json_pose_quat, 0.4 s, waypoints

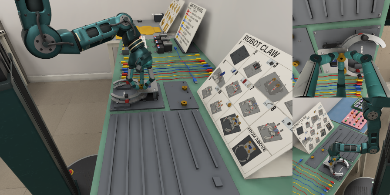R 328 -49 68, 0 0 -100, -44 90 0, 19, tips 0 -17 152, 16 9 151, -15 9 151. Base. Camera 17 -581 446, 43 69 -58, 84 -54 -2
{"arm": {"position": [0.328, -0.049, 0.068], "rotation": [0.002, -0.225, 0.974, 0.001], "gripper": 0.019, "thumb": [0.000, -0.017, 0.152], "index": [0.016, 0.009, 0.151], "middle": [-0.015, 0.009, 0.151]}, "base": [0.000, 0.000, 0.000]}

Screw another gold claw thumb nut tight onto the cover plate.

{"arm": {"position": [0.329, -0.049, 0.069], "rotation": [0.000, 0.151, 0.989, -0.001], "gripper": 0.005, "thumb": [0.000, -0.012, 0.150], "index": [0.009, 0.005, 0.148], "middle": [-0.008, 0.005, 0.148]}}
